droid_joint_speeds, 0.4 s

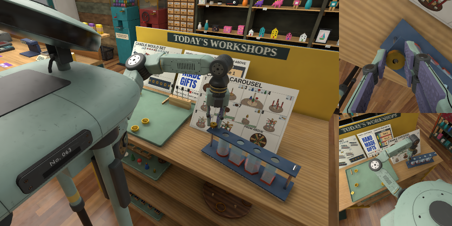R joints -20 114 73 108 62 97 -117, 553 -278 150, 0 0 -100, 41 -91 0, 27. Torso joints 619. Base. Camera -120 -442 652, 72 40 -56, 48 -88 -2

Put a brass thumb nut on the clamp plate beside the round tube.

[0.00, 0.00, 0.01, 0.01, 0.01, -0.01, -0.01, 0.85, 0.000, 0.000, 0.000, 0.000]
